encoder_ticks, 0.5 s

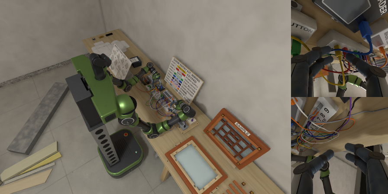R joints 20 24 109 77 -110 165, 505 -200 202, -26 57 -78, -62 -71 -32, 23, tips 0 -20 146, 12 19 147, -12 19 146. L joints 12 29 75 69 -96 147, 599 147 79, -35 -61 -71, 67 -69 27, 26, tips 0 21 145, 12 -25 147, -12 -20 147. Torso joints 558. Base. Camera -105 -755 1360, 33 52 -79, 85 -53 0
2274,2317,3288,2924,792,3920,23,0,-20,146,12,19,147,-12,19,146,2180,2381,2903,2836,950,3720,26,0,21,145,12,-25,147,-12,-20,147,558,0,0,2048

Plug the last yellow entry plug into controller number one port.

2274,2317,3287,2925,792,3920,23,0,-21,146,12,19,147,-12,19,146,2256,2390,3043,2888,835,3843,23,0,21,145,12,-20,147,-12,-19,147,558,0,0,2048
